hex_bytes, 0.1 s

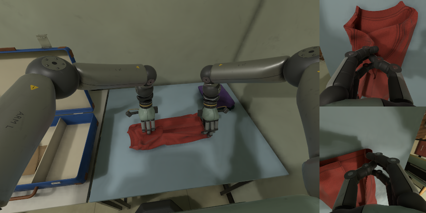R 246 618 362, 6 90 -43, 17 -43 -88, 0, tips 0 1 140, 23 -5 141, 0 15 149, -23 -5 141. L -60 609 372, 2 96 -29, -18 29 94, 0, tips 0 -1 140, 23 4 141, 0 -15 148, -23 4 142. Base. Head -7 49. Camera 1426, 0 75 66, 100 0 0

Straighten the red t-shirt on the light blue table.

8077F381482C808803FFF8008008008008008008008008008008008008008038157E87FD801FF3800800800800800800800800800800800800800800800800800
